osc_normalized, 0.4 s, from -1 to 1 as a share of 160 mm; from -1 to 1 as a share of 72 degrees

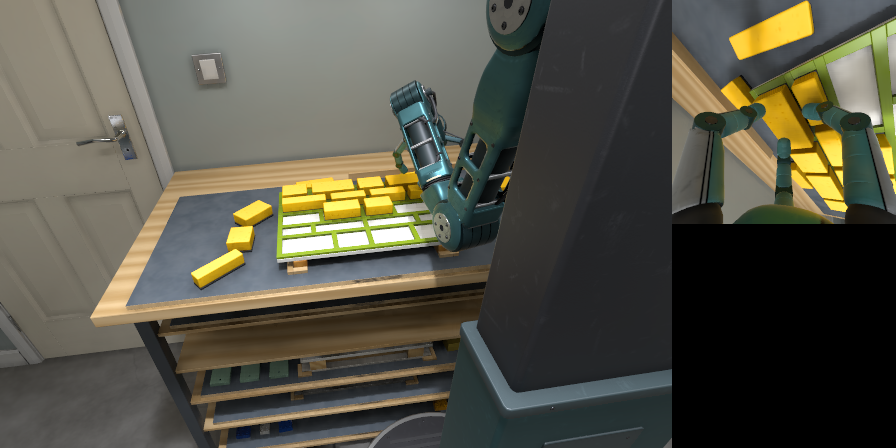R 475 -6 982, 31 -1 -95, -48 86 -17, 50, tips 0 -34 153, 29 17 152, -29 17 153. Base. Camera -350 282 1404, 83 -7 -55, -12 -99 -5

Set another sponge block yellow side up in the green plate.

[0.416, -0.109, 0.077, -0.001, 0.214, 0.024, 0.00, 0.000, -0.036, 0.000, 0.021, 0.018, -0.003, -0.031, 0.019, 0.000, 0.000, 0.000, 0.000]
